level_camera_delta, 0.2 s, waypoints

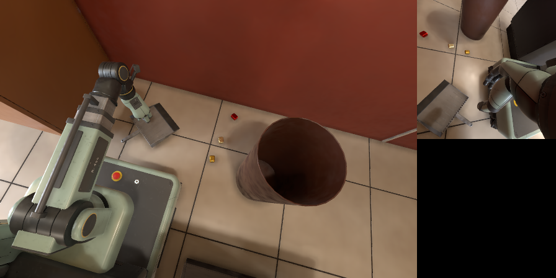R -250 776 391, -27 94 19, 65 32 -68, 44, tips 15 17 125, 24 77 125, 6 76 125, -10 40 66. Camera 1196, 5 94 33, 100 -5 0

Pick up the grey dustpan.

R421584529500497481499t500500500i500499500m500500500r500500500
